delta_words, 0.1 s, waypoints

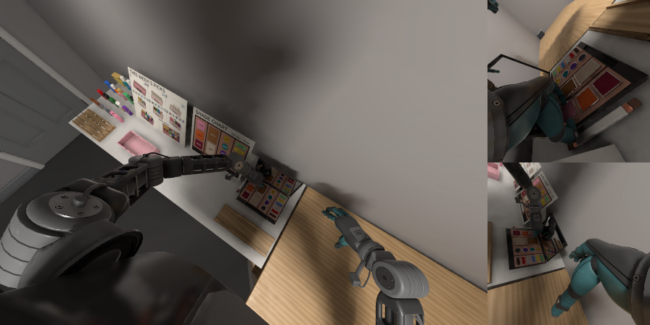R 317 633 -10, -1 100 1, -18 -1 98, 96, tips 15 -12 123, 21 106 124, 4 106 125, -13 107 122. L 64 890 232, 12 98 15, -83 2 55, 21, tips 17 -22 107, 17 -70 107, 7 -45 63, -10 -42 56. Base. Head 35 69. Camera 897, 0 93 36, 100 0 0

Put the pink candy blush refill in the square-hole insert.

R left 1 near 1 cw 1t500500500i500500500r500500500 L down 4 tipnear 1 tipleft 1 close 4t500499500i500502500m500501501r500501500 B500500500
